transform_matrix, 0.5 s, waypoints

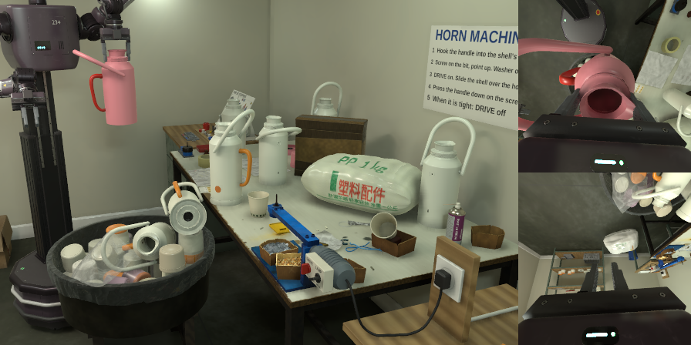R 501 -246 367, 67 -23 -71, 31 95 -2, 24. L 391 166 567, 0 0 -100, 28 96 0, 83. Base. Camera 2275 -856 712, -68 67 -30, 70 71 0
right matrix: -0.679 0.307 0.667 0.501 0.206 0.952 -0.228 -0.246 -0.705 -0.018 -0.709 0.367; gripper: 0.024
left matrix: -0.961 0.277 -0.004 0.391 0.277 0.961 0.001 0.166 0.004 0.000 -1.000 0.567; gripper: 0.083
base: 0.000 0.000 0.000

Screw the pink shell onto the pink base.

right matrix: -0.679 0.307 0.667 0.502 0.206 0.952 -0.228 -0.246 -0.705 -0.018 -0.709 0.367
left matrix: -0.961 0.277 -0.005 0.391 0.277 0.961 0.000 0.166 0.005 -0.001 -1.000 0.567; gripper: 0.073
base: 0.023 0.140 -0.124
